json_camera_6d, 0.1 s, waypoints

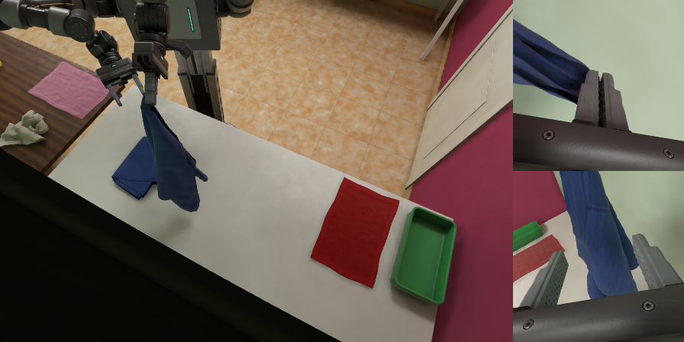R -404 -238 905, 51 85 -14, -85 47 -25, 70. L -263 -178 702, -1 100 -6, -1 -6 -100, 3. Base. Camera 1272, 1 -45 -89
{"right": {"position": [-0.404, -0.238, 0.905], "rotation": [0.144, -0.246, -0.959, -0.847, 0.471, -0.248], "gripper": 0.070}, "left": {"position": [-0.263, -0.178, 0.702], "rotation": [1.000, 0.014, -0.008, -0.008, -0.057, -0.998], "gripper": 0.003}, "base": [0.000, 0.000, 0.000]}

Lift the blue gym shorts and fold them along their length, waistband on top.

{"right": {"position": [-0.405, -0.236, 0.905], "rotation": [0.140, -0.244, -0.960, -0.855, 0.459, -0.241], "gripper": 0.070}, "left": {"position": [-0.270, -0.173, 0.699], "rotation": [0.986, 0.018, 0.165, 0.166, -0.077, -0.983], "gripper": 0.002}, "base": [0.000, 0.000, 0.001]}
